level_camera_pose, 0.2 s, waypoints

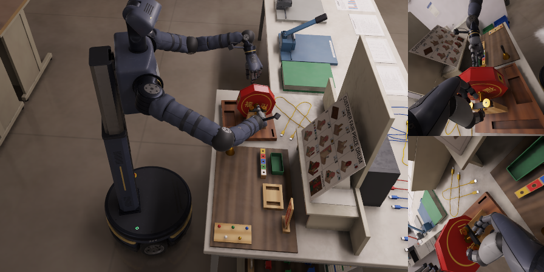R 305 1344 1450, -1 6 100, 40 92 -5, 41, tips 15 19 124, 24 76 125, 7 75 125, -10 40 66, -21 39 59. L 267 1309 1657, 0 100 0, -36 0 93, 17, tips 15 -24 124, 15 -69 125, 6 -44 74, -10 -40 65, -21 -39 59. Base. Camera 1535, 1 73 69, 100 -2 0
R576836613499506600540592495041t500500500i500500500m500500500r500500500l500500500 L567827664500600500464500593017t500500500i500500500m500500500r500500500l500500500 B500500500

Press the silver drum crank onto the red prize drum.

R576836613493507599548588497051t500495500i500504500m500504500 L567827664499600500464500593017i500501500r500500499l501500499
